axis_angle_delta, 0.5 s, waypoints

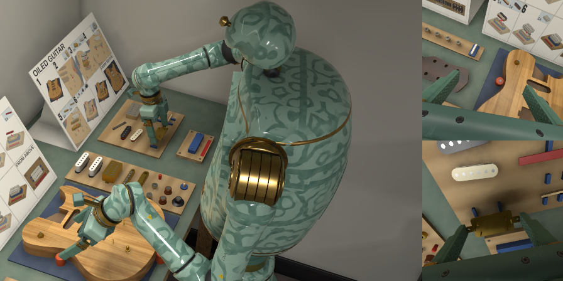R 327 -400 48, -25 4 -97, -20 -98 1, 90. L 446 181 156, 65 0 -76, 0 -100 -1, 110. Base. Camera 125 1158 1341, 1 -77 -64, -99 -11 11

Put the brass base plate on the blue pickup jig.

right position: -10.6 -0.9 0.3; rotation: -0.19 -0.98 -0.01 12.9; gripper: 8.0
left position: -0.1 0.0 0.0
base: 0.0 0.0 0.0
